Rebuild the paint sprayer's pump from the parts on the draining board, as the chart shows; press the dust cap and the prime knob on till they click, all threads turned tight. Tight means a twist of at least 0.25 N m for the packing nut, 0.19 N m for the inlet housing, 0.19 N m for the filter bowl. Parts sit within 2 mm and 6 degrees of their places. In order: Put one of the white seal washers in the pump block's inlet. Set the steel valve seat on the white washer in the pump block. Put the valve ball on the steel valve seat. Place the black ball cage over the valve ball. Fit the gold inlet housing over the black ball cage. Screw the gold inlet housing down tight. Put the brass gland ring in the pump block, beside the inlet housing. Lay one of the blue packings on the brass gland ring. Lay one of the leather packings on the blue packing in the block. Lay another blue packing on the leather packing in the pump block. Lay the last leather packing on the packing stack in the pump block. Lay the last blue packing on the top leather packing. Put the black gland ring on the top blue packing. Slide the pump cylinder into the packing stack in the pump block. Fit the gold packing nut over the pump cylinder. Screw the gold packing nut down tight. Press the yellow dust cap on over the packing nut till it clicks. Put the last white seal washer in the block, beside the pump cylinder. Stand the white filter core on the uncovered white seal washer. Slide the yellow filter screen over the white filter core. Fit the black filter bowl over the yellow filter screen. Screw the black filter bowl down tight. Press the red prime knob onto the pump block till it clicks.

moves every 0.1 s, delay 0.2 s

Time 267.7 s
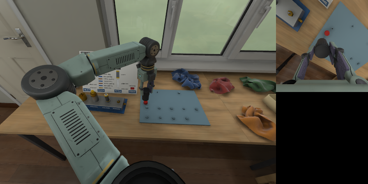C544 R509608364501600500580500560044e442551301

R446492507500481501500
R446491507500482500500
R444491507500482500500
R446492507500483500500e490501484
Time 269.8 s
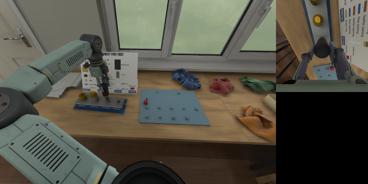C544 R453609371500600500528501596044e430554284

R500518500
R500518500
R500518500
R500515500
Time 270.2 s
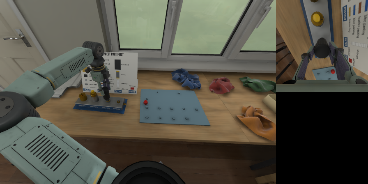C544 R453616371500600500528500596044e429557284

R500512500
R500506500
R500502500
hold
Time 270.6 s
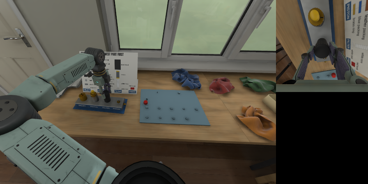C544 R453622371500600500528500596044e428559284

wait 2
R500502500501523500500
R500502500501546500500
R500502500500559500500
R500502500500559500500
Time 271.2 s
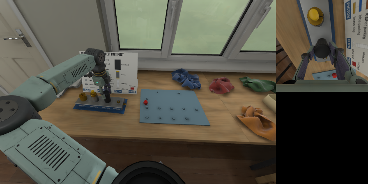C544 R453622371499600500547500588044e428561284

R500502500500559499500
R500502500500558500500
R500502500500558500500
R500502500500560500500
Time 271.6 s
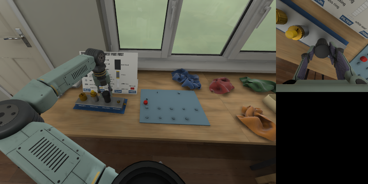C544 R453622371500600500597500526044e427564284

R500502500500560500500e498512500
R500502500500559500500
R500502500500559500500
R500502500500559500500
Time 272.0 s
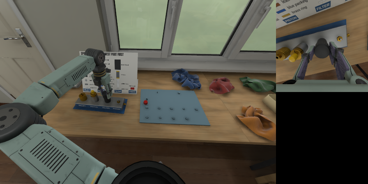C544 R452622371500600500584500445044e426567284

R500502500500560500500
R500502500500559500500
R500502500500559500500
R500502500500559500500
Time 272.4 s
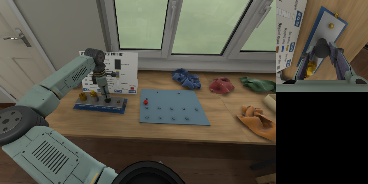C544 R452622371500600500517500401044e426570285

R500502500500558500500
R500502500500559500500
R500502500500560500500
R500502500500559500500
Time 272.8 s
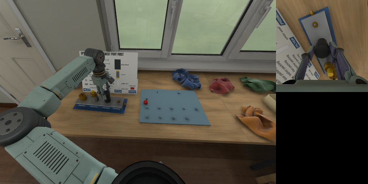C544 R452622371500600500438500421044e426571285

R500502500500560500500
R500502500500555500500
R500502500500536500500
R500502500500514500500
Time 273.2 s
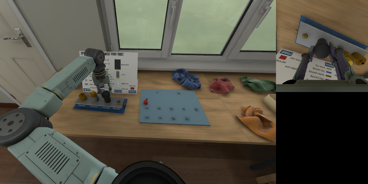C544 R452622371500600500400500493044e426573286

hold
hold
R500502500500500500511
hold
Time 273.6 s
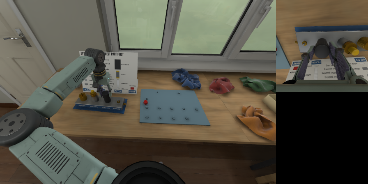C544 R453622371500600500401500514044e426573286

hold
hold
R500499500500497500500
R500500500500478500500
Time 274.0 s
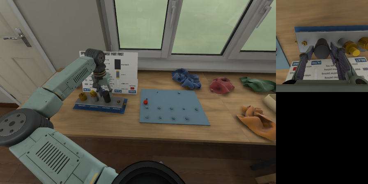C544 R453623371500600500401500514055e426573286

R500500499500456500500
R500500499500444500500e499500498
R500500500500441500500
R500500500500443500500
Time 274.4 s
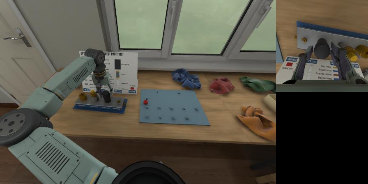C544 R453622371500600500404500473055e426573285

R500500500500443500500
R500500500500442500500
R500500500500442500500
R500500500500442500500
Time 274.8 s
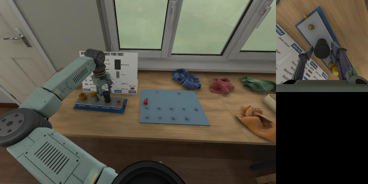C544 R453623371500600500454500411055e426571285

R500500500500443500500
R500500500500442500500
R500500500500442500500
R500500500500442500500
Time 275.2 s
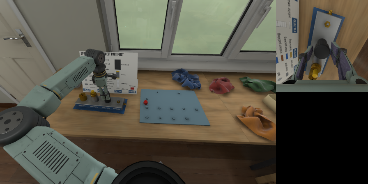C544 R453623371500600500534500406055e426569285

R500500500500442500500
R500500500500442500500e500497498
R500500500500442500500
R500500500500443500500
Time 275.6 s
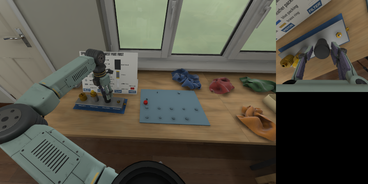C544 R453623371500600500593500463055e427567285

R500499500500441500500
R500499500500442500500
R500500500500442500500
R500501500500441500500
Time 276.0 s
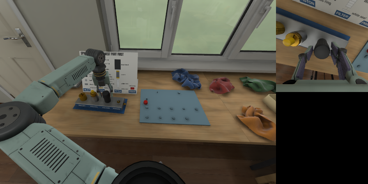C544 R453622371500600500591500542055e427563284

R500500500500442500500
R500500500500442500500
R500499500500442500500
R500500500500443500500e501494498
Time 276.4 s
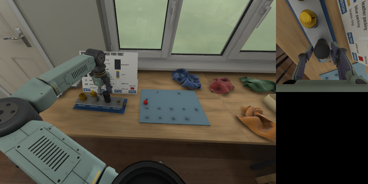C544 R452623371500600500529500596055e428559284

R500500500500443500500
R500500500500441500500
R500500500500444500500
R500500500500464500500
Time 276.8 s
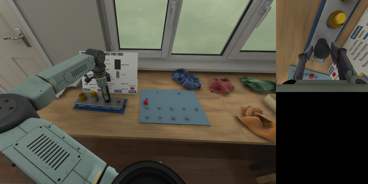C544 R453623371500600500460500592055e429557284

hold
hold
R500500500500500500478
hold
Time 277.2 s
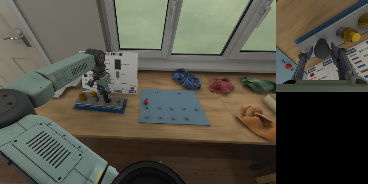C544 R453622371500600500419500558055e430554284

hold
hold
hold
hold
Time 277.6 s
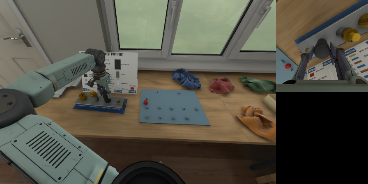C544 R453622371500600500419500558044e430554284

R500500500500504500500
R500500500500524500500
R500500500500545500500
R500500500500556500500
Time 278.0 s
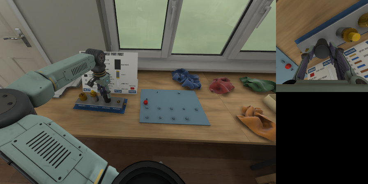C544 R453622371500600500421500562044e430554284

R500500500500558500500
R500500500500558500500
R500500500500558499500
R500500500500559499500
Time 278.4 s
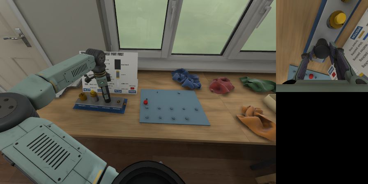C544 R453622371499600500488500599044e428558284

R500500500500558500500
R500500500500558500500
R500500500500558500500
R500500500500559500500e498511501
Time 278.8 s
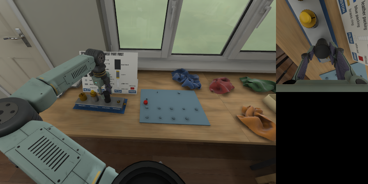C544 R453623371500600500565500576044e427562284

R500500500500559500500
R500500500500559500500
R500500500500558500500
R500500500500558500500
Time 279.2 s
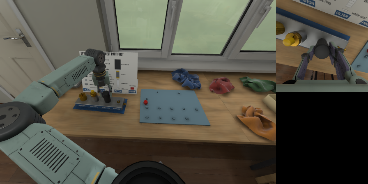C544 R453623371500600500600500502044e427566284

R500500500500559500500
R500500500500558500500
R500500500500559500500
R500500500500560500500
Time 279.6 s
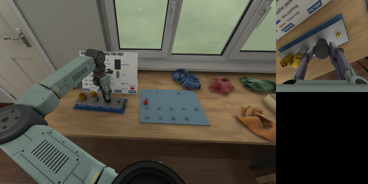C544 R453623371500600500570500428044e426568285

R500500500500558500500
R500500500500559500500
R500500500500558500500
R500500500500558500500
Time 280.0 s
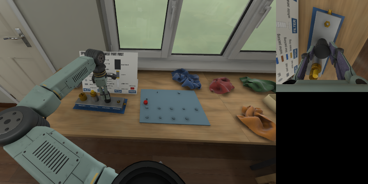C544 R453623371500600500493500400044e426570285

R500500500500559500500
R500500500500558500500
R500500500500559500500
R500500500500559500500
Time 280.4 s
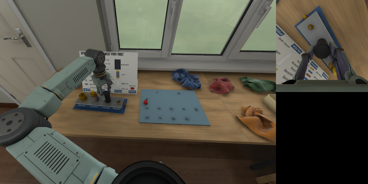C544 R453623371500600500422500438044e426572285

R500501500500554500500
R500500500500535500500
R500500500500514500500
hold
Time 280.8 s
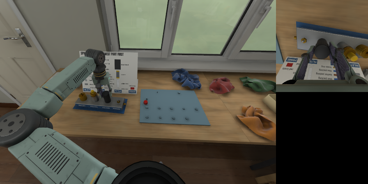C544 R453623371500600500401500511044e426573286

hold
R500500500500500500511
hold
hold
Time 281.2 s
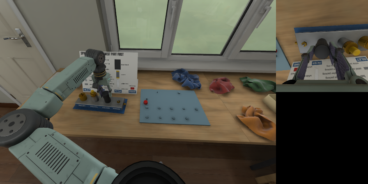C544 R453623371500600500401500517044e426573286

hold
R500500500500496500500
R500500500500477500500e500504501
R500500500500456500500
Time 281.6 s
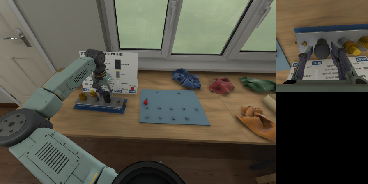C544 R453623371500600500401500515055e426573286

R500500500500444500500
R500500500500442500500
R500500500500441500500
R500500500500441500500
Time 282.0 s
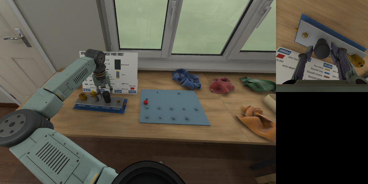C544 R453623371500600500415500447055e426573286

R500500500500441500500
R500500500500442500500
R500500500500442500500
R500500500500442500500
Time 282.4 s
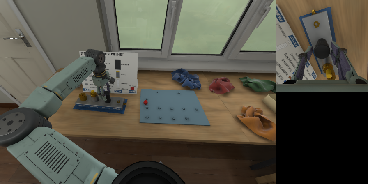C544 R453623371500600500483500402055e426571285

R500500500500442500500
R500500500500443500500
R500500500500441500500
R500500500500441500500
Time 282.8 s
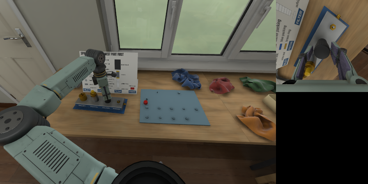C544 R453623371500600500560500420055e427569285

R500500500500442500500
R500500500500443500500
R500500500500441500500e500496498
R500500500500442500500
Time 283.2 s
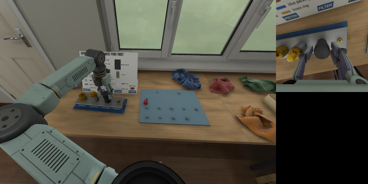C544 R453623371500600500600500491055e427566285

R500500500500442500500
R500500500500442500500
R500500500500442500500
R500500500500441500500
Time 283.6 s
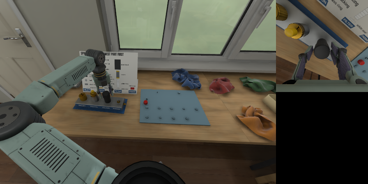C544 R453623371500600500574500568055e427564284

R500499500500442500500
R500500500500441500500
R500500500500442500500e502493500
R500500500500441500500
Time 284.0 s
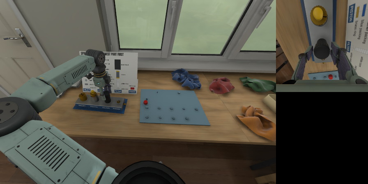C544 R453623371500600500499500600055e428559284

R500500500500441500500
R500499500500445500500
R500500500500464500500
hold
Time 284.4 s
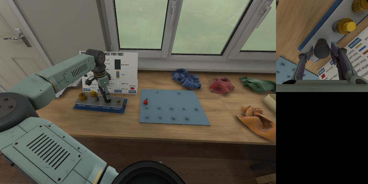C544 R453623371500600500427500568055e429555284

R500500500500498499500
R500500500500500499478
hold
hold
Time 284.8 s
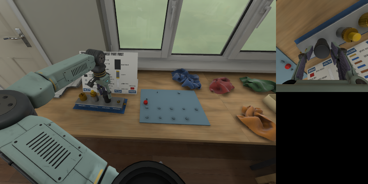C544 R453623371500600500419500558053e429555284

hold
hold
hold
R500500500500504501500
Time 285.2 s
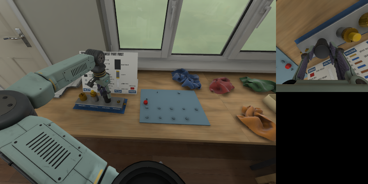C544 R453623371500600500419500558044e429555284

R500500500500523501500
R500500500500544500500
R500501500500556500500
R500501500501558500500
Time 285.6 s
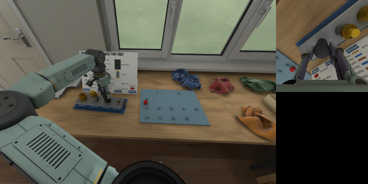C544 R453623371500600500441501581044e429556284

R500501500501560500500
R500501500500559500500
R500501500501557500500e497511500
R499501500501558500500
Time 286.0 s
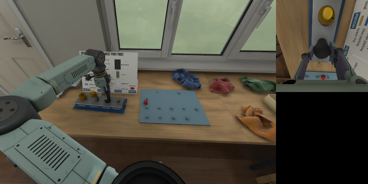C544 R453623371500600499520501598044e428560284

R500501500500559500500
R500501500500558500500
R500501500500558500500
R500501500500557500500
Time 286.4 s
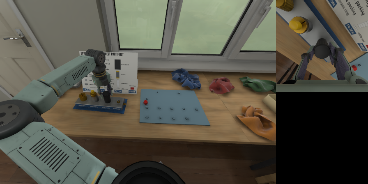C544 R453623371500600500586500551044e427564284

R500501500500559500500
R500501501500559500500
R500501500500558499500
R500501500500558499500
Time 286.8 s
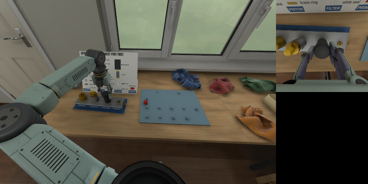C544 R453623371500600500596500471044e427567285

R500501500500558500500
R500501500500558500500e499510501
R500501500500559500500
R500501500500558500500
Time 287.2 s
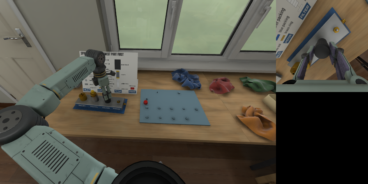C544 R452623371500600500543500410044e426570285

R500501500500559500500
R500501500500558500500
R500501500500558500500
R500501500500558500500
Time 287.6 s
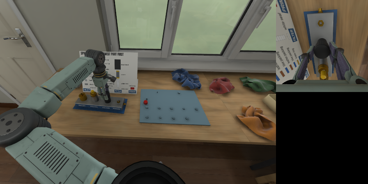C544 R452623371500600500462500407044e426572285

R500501500500558500500
R500501500500558500500
R500501500500559500500
R500501500500555500500
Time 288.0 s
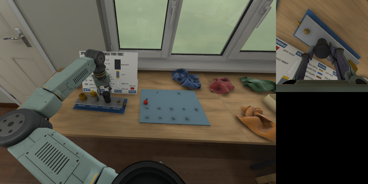C544 R452623371500600500406500465044e426573285

R500501500500535500500
hold
R500500500500502500500
hold
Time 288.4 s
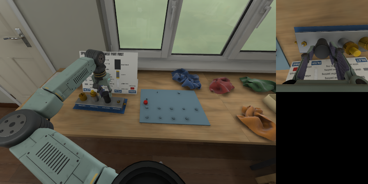C544 R453623371500600500401500516044e426574286

R500500500500500500511
hold
hold
hold
R500500500500496500500
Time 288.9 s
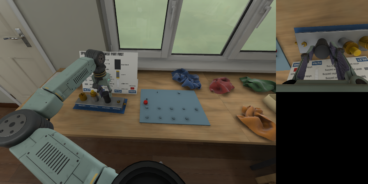C544 R453623371500600500401500517051e426574286

R500500500500478500500
R500500500500457500500
R500500499500445500500
R500500499500444500500e500501501
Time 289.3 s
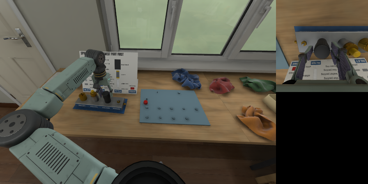C544 R453623371500600500400500496055e426573285

R500500500500443500500
R500501501500444500500
R500500500500443500500
R500500500500442500500
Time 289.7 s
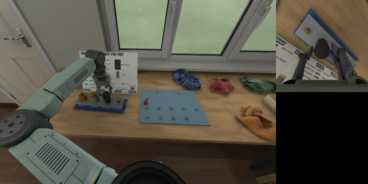C544 R453624371500600500433500426055e426573285

R500500500500442500500
R500500500500443500500
R500500500500443500500
R500500500500443500500
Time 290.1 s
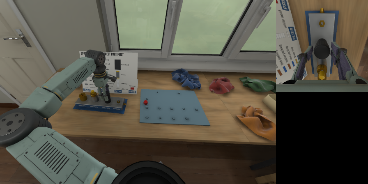C544 R453624371500600500498500400055e426572285

R500500500500443500500
R500500500500443500500
R500500500500444500500
R499500500500443500500
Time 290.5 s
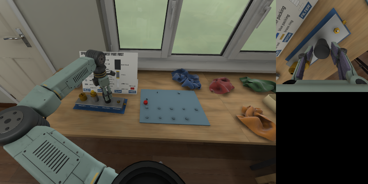C544 R453624371500600500578500438055e427569285

R500500500500443500500
R500500500500446500478
R500500500500466500500
R500499500500490500500
